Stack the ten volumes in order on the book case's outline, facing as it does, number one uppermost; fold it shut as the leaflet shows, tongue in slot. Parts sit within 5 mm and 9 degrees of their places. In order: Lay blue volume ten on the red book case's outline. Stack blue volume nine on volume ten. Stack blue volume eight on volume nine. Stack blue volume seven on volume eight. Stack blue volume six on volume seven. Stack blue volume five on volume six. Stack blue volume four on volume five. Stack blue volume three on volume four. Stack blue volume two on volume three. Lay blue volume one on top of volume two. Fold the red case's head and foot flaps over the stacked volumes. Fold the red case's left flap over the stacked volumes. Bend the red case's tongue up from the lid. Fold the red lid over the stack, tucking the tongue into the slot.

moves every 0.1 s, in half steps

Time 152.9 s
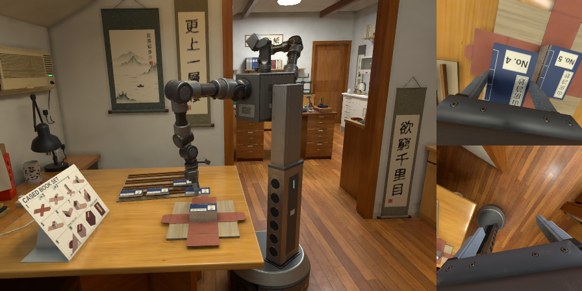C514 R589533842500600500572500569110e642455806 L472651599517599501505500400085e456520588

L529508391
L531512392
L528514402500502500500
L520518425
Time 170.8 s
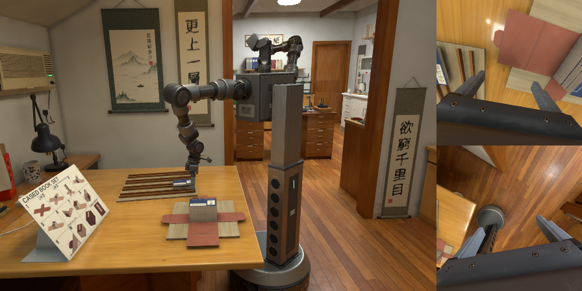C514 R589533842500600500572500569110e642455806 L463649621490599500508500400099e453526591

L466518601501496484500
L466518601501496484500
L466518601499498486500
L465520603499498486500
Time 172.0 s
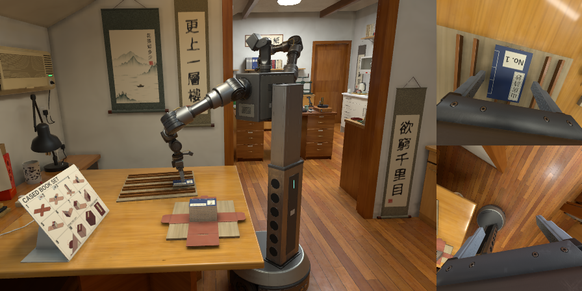C514 R589533843500600500572500569110e642455807 L443662679517599503515500401099e441563626

L500508500500500500500
L501500498
hold
hold
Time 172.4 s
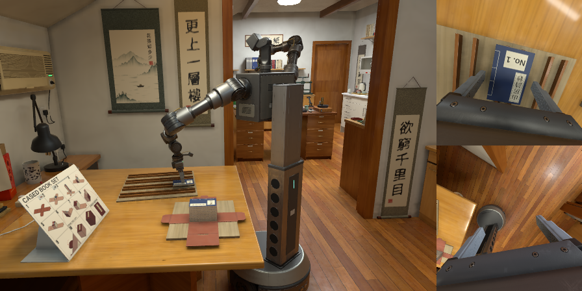C514 R589533842500600500572500569110e642455807 L443663679517598503515500401099e441564626

L500510500
L501520498
L502526497
L501524498
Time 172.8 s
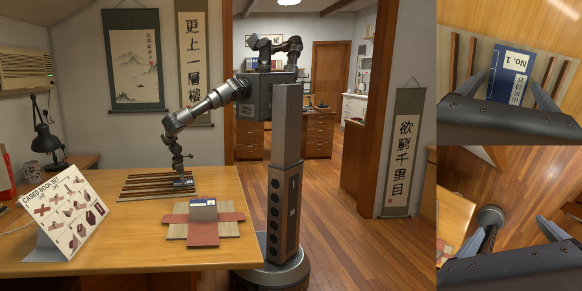C514 R589533842500600500572500569110e642455807 L443666679517598503515500401099e441565627

L500514500
hold
hold
hold
L500500500500500500483
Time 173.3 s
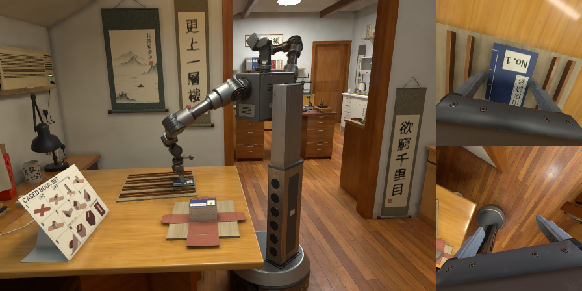C514 R589533842500600500572500569110e642455807 L443668679517599503515500401099e442566628

hold
L500500500
hold
L500496500
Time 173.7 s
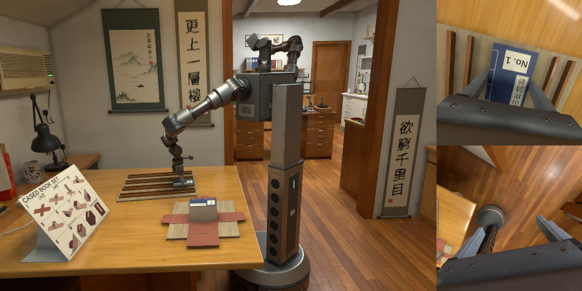C514 R589533842500600500572500569110e642455807 L443668679517599503514500401085e442566628

L499480497
L502462489
L511458460
L525462426500502500500
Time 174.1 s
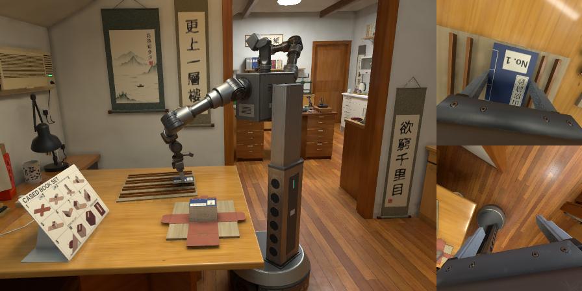C514 R589533843500600500572500569110e642455807 L444661674517599502514500401085e441562623

L534468403500504500500
L536470395500504500500
L537472394498504499500
L538474397499504497500
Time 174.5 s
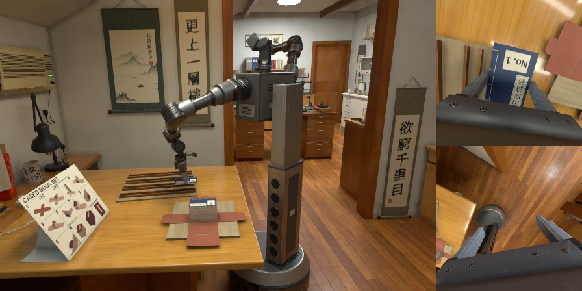C514 R589533842500600500572500569110e642455807 L451656655516599502512500401085e445550606

L538474397501504498500
L536474395500504500500
L537472394500504500500
L536472395
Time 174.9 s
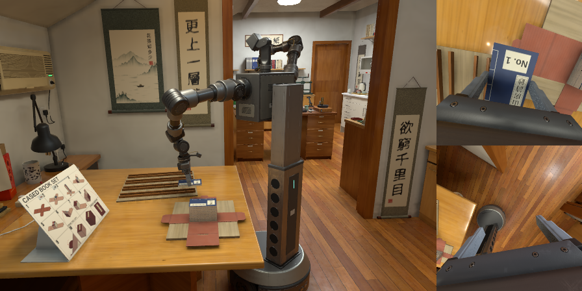C514 R589533842500600500572500569110e642455807 L459650631517599501509500400085e450533595

L536472395500504500500
L536474395
L536478395500504500500
L537482394e516450489
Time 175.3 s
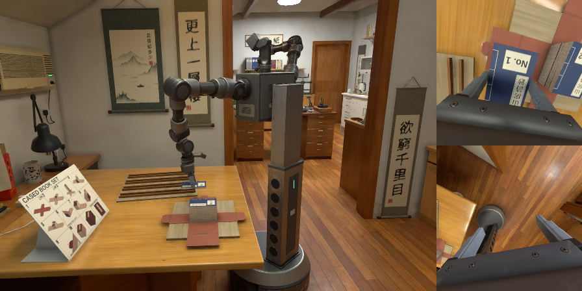C514 R589533842500600500572500569110e642455807 L467645609517599501506500400085e454518590

L536490393500502500500e516468489
L536496393500502500500
L538504392
L537508394500502500500
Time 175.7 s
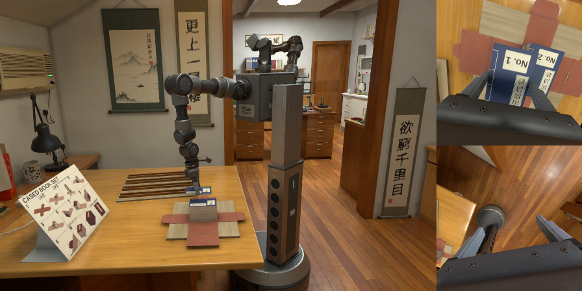C514 R589533842500600500572500569110e642455806 L474645590517599501505500400085e456513589

L535514402
L530516417500502500500
L519522446
L509526475
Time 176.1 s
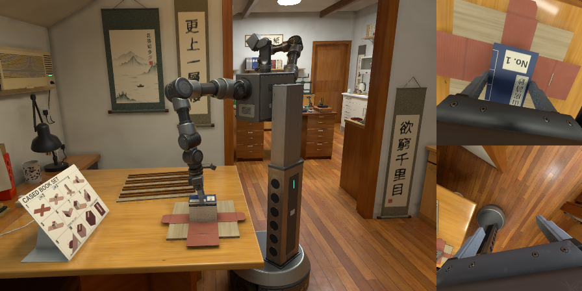C514 R589533842500600500572500569110e642455806 L480649572517598501504500400085e456519588

L502518492
hold
hold
hold
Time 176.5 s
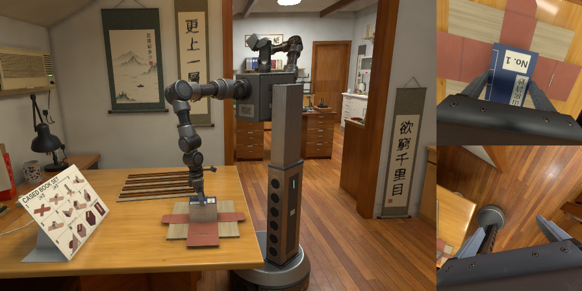C514 R589533842500600500572500569110e642455806 L480650572517598501504500400085e456522588

hold
L500500500500500500514
hold
hold
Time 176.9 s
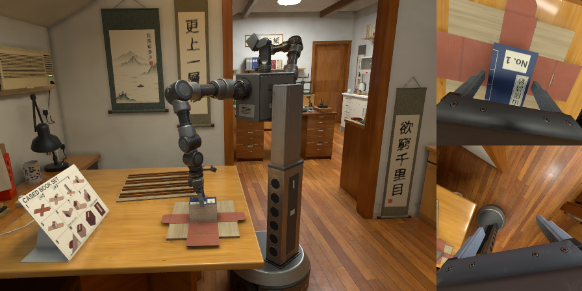C514 R589533842500600500572500569110e642455806 L480650572517598501504500400099e456522588

hold
L500490500
L500472500
L500446500
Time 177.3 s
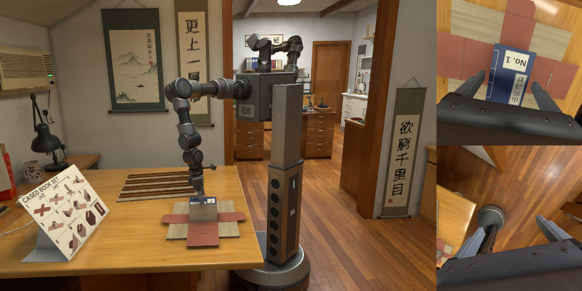C514 R589533842500600500572500569110e642455806 L480648572517598501504500400099e456520588

L502424501
L502422501
L502440501
L500464500
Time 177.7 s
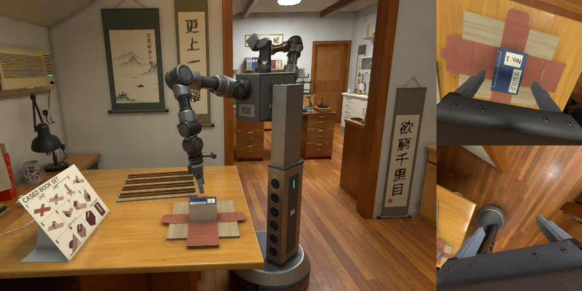C514 R590533842500600500572500569110e642455806 L480633572517599500504500400099e457505590

hold
L498498499
hold
hold
hold
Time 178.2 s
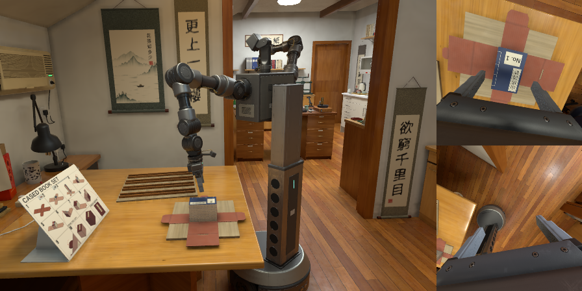C514 R589533842500600500572500569110e642455806 L480632572517598501504500400099e457503590

B500500494
B500500483
B500500470
R503500502 L501500503 B500500458
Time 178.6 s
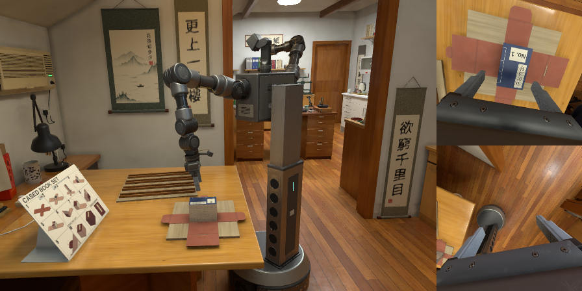C514 R594533842500600500574500567110e647455803 L476632575517598500501500400099e453503596

L501498503 B500500448
R504500500 L501498503 B500500439
L499498502 B500500433
R503500499 L499500502 B500500427
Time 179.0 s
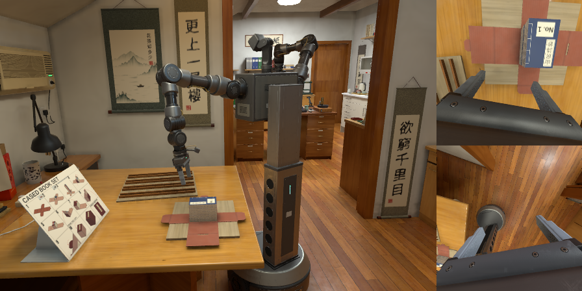C514 R619533838500600500584500554110e666455790 L459632594517598497485500401099e438503619

B500500423
L500500500500502500500 B500500423
B500500424
B500500425
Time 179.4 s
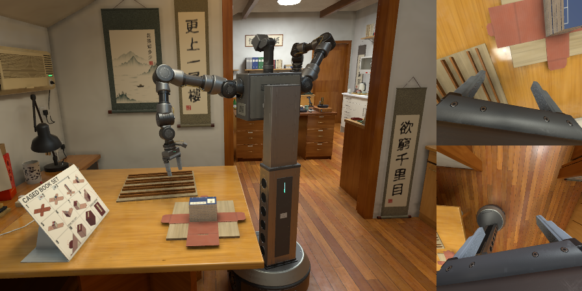C514 R652533825500600500594500534110e687455767 L440632624516598493462500408099e426503654

B500500430
B500500438
R498500499 B500500446
B500500456
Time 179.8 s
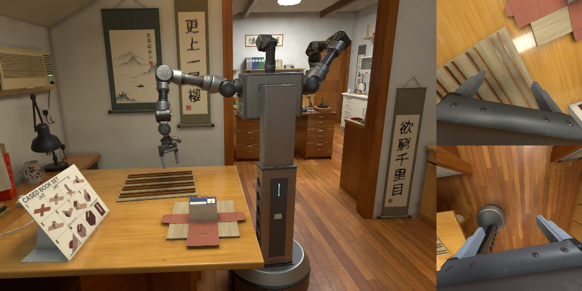C514 R678533807500600500599500514110e700455745 L430632654514598490444500417099e422503684

R497500501 L501500498 B500500467
B500500479
L499500497500498500500 B500500491
R497498501 L499500497 B497500498
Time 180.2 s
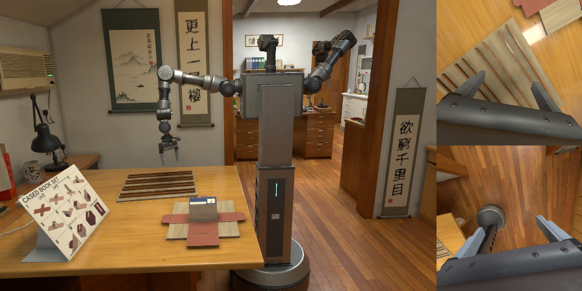C514 R688533798500600500600500505110e704455737 L428632667513598489437500422099e422503696

B490500501
B481500501
B473500501
L501500491 B465500501
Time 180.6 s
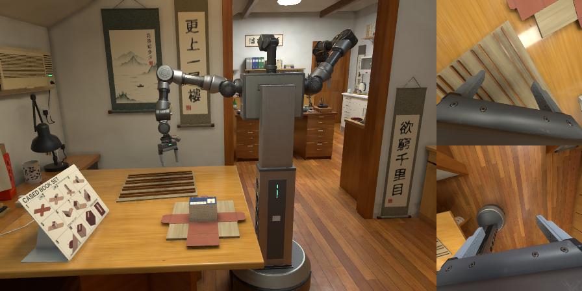C514 R688534792500600499600500505110e704455730 L428632660514598489437500422099e423503688

B458500501
B452500501
B446500501
B441500501
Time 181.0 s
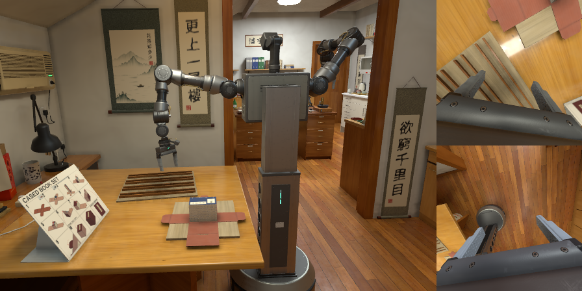C514 R689533775500600500600500505110e705455710 L429632642513598489437500422099e424503668

B436500501
B433500501
B431500501
B430500501
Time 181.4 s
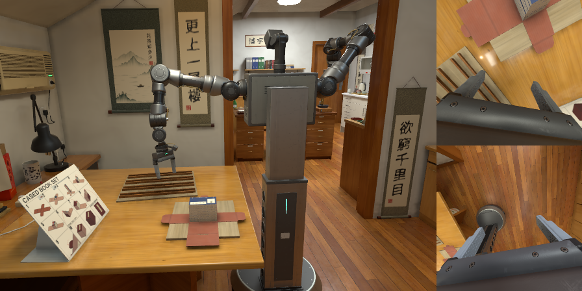C514 R690533747500600500600500505110e707455681 L431632614514598489438500422099e425503638

B429500501
R500502504 B428500501
B431500500
B434500500
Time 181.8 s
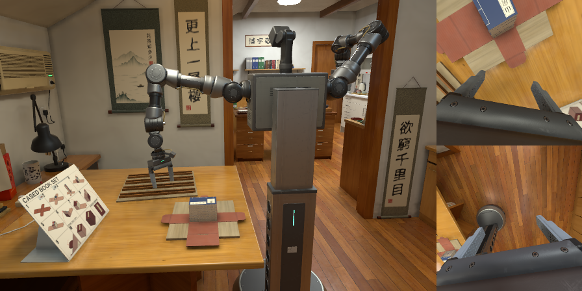C514 R692533716500600500600500506110e708455651 L432632583514598489438500422099e427503608

B436500501
B440500501
B445500501
B451500500
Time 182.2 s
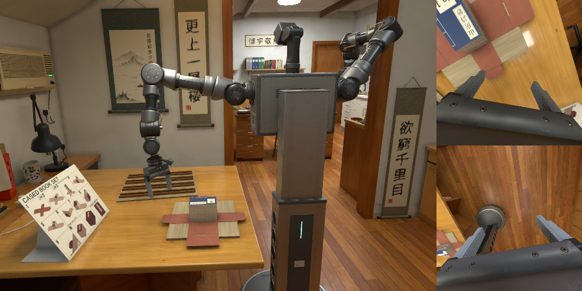C514 R693533686500600500600500506110e710455625 L434632552514598489438500422099e429503581

B458500500
B464500500
B472500501
B480500500
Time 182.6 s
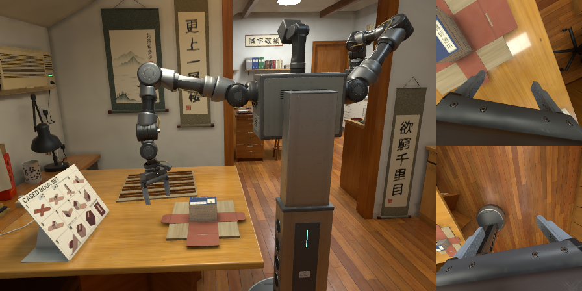C514 R694533671500600500600500506110e710455610 L435632538514599489438500422099e430503565

B488500500
B496500501
B500500506
B501500514
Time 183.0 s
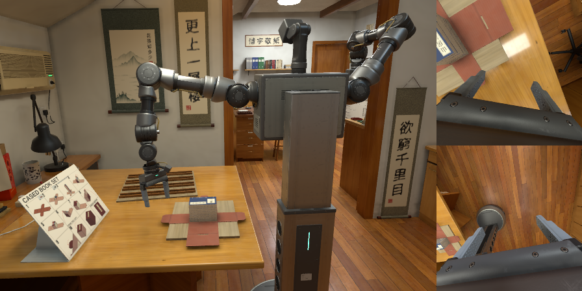C514 R694533668500600500600500507110e710455607 L436632532514599489439500421099e430503561

B500500525
B500500534
R496496495 L499502494 B500500543
B500500551
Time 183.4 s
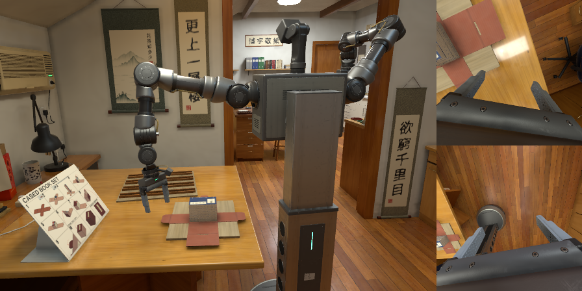C514 R682533678500600500599500516110e705455619 L439632518515598491446500416099e430503546

R498500503 L501500498 B500500558
B500500563
B500500569
B500500574
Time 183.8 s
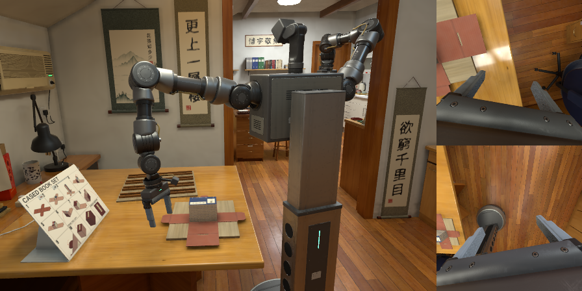C514 R658533694500600500594500534110e691455640 L449632491516598493463500407099e435504517

R499500497 B500500579
B500500579
R497500501 B500500582
B500500583
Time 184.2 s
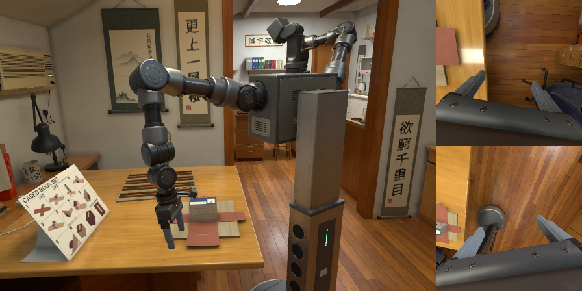C514 R623533707500600500583500556110e668455663 L469632459517598498487500401099e449504481

B500500581
L501500498 B500500579
B500500575
R503500499 B500500572
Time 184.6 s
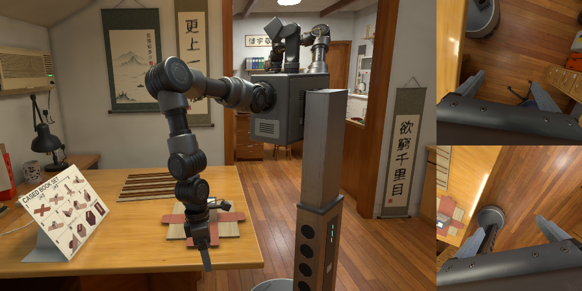C514 R586533711500600500567500574110e640455679 L496632433517598502511500401099e471504450

B500500565
B500500560
R502500501 L499500502 B500500552
B500500545
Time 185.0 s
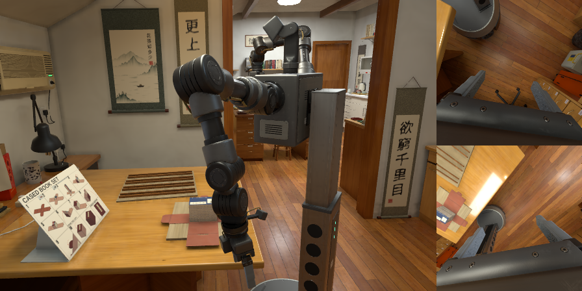C514 R558533708500600500553500585110e618455686 L520632419517598505528500404099e493504431

R502500501 B500500536
R502500501 L499498502 B500500527
B500500518
R503500502 B500500509
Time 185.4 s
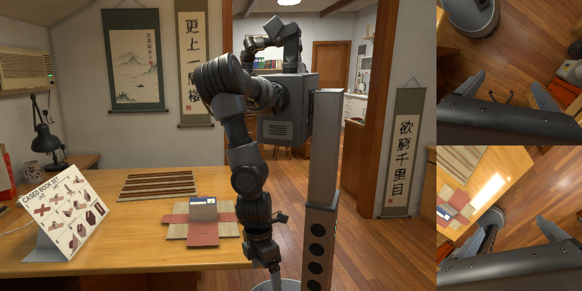C514 R545533705500600500545500589110e606455688 L532632413516598506537500407099e504503423

L499500502
hold
hold
hold
hold
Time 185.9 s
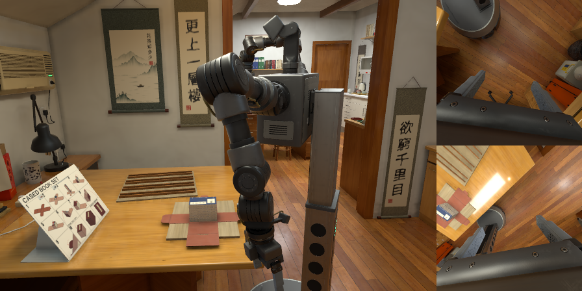C514 R545533705500600500545500590110e606455688 L532632413516598506537500407099e505503423

R502502501
R502504504498496503500
R505508508496494507500
R507512511494492510500
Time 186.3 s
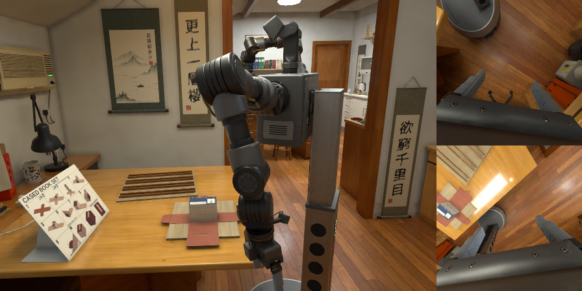C514 R545534706497600498542503591110e608457690 L532632413516598506537500407099e505504423

R509516512494488513500
R510522514492484516500e546530521
R508528514492482521500e553540525
R504532512490478524500e557552530
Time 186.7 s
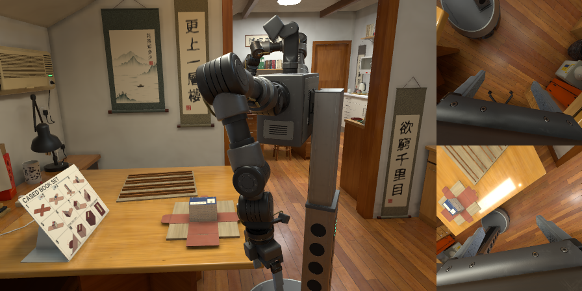C514 R547539708487599492532512594110e617463694 L532632413516598506537500407099e505503423

R501536510490476527500e560564532
R496542507492474532500e562574533
R488546500491470537500e561586535
R479548492492468540500e555596536
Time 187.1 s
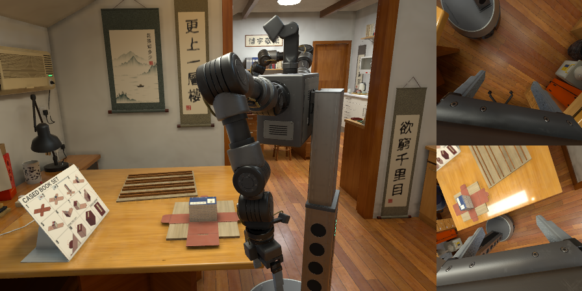C514 R545548709465591479506524597110e629478701 L532632414516598506537500407099e505503423

R468550483494466543500e549608535
R456550473494466548500e541618532
R450554467494468548500e526628530
R456578468495478539500
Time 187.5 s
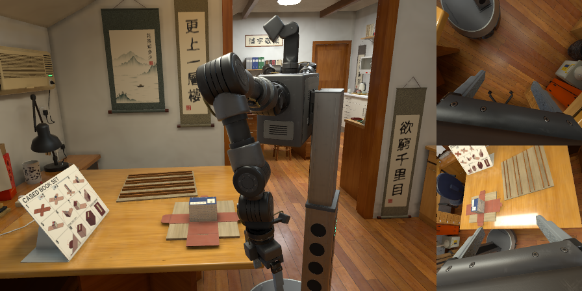C514 R537559703444575465475525594110e637502708 L532632413516598506537500407099e505504423

R463612465494488525500e500642523
R460634450493490515500e480646518
R451638427493486512500e458644514
R439632401495478511500e438632509
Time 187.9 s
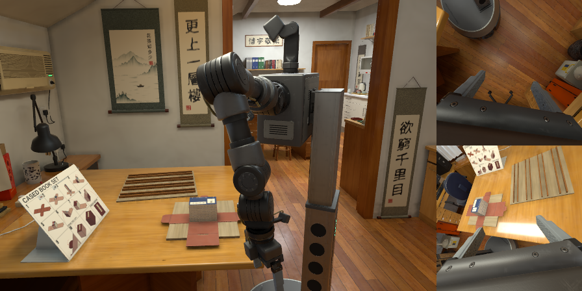C514 R528586691439566456463526589110e634532712 L533632414516599506537500407099e505503423

R434620379499474509500e421624503
R430606358503468511500e406616496
R432592343505464510500e393604490
R438578335508460510500e383588484
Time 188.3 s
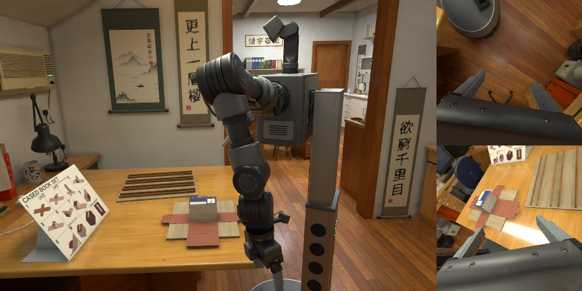C514 R513608661446562443441520578110e615557712 L532632414516598506537500407099e505504423

R449562332512456512500e377570478
R460550337515454514500e376554473
R471542341518454516500e375540470
R482536350521454515500e376528466
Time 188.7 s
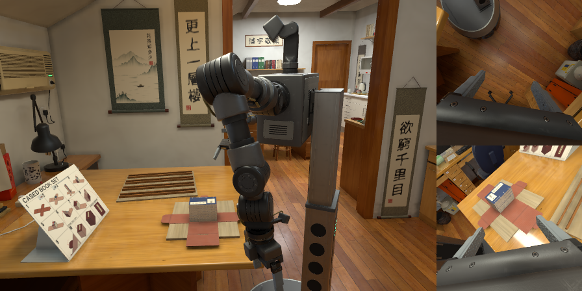C514 R506617632458564435420507559110e589569706 L532632413516598506537500407099e505504423

R494530365521454515500e379514463
R502524382521456515500e389504462
R508522399523458516500e398496460
R512520416523462516500e409490460
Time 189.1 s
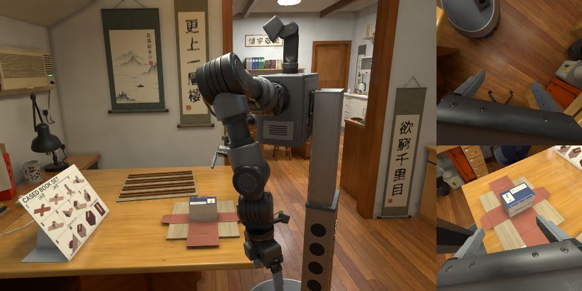C514 R506623604473571435404488527110e565571698 L532632413516598506537500407099e505503423

R514520431522466514500e420488462
R515518446519470512500e432486465
R512516458515474509500e445488471
R509512470513478510500e455486477
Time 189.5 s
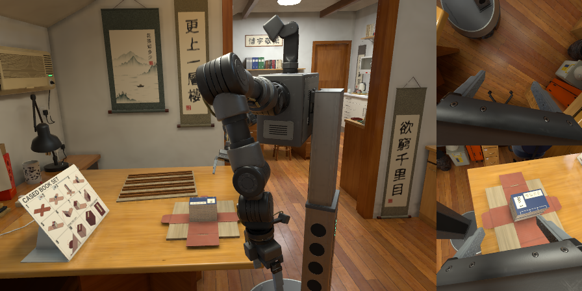C514 R508627593480577440403477504110e551568691 L532632413516598506537500407099e505503423

R508510479509484508500e467488482
R506506487509490505500
R504502493
R503500499502498501500
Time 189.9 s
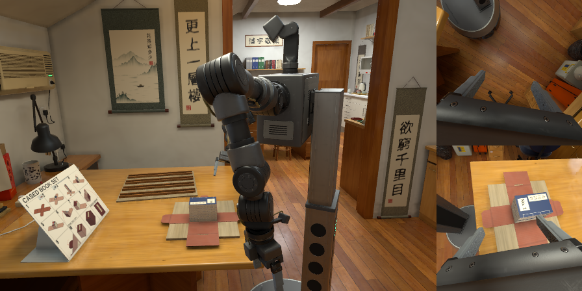C514 R509628590481579442403474497110e546566688 L532632413516598506537500407099e505503423

hold
hold
R501502498500500500460 L491498518501496498470
R502506497500500500460 L479498538502490497500
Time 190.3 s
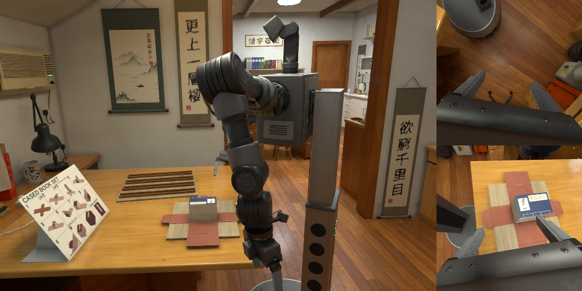C514 R510628590481579442404474496110e546566688 L531632416517598507539500408093e505503423

R504508498500500500460 L463498567503484495500
R506510499498500499465 L453498584504478490500
R507510497 L447498597505476489500
R507512497500500500500 L445498600505476491500
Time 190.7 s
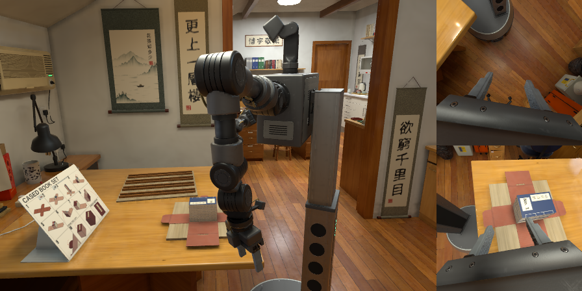C514 R511630590481579442403474496068e547568688 L521631433521597513553500415069e504501424

R506514494 L444498602505474491500
R509516494 L444498602506474490500
R510518492 L443496604506474490500
R511520493 L443496604505474489500
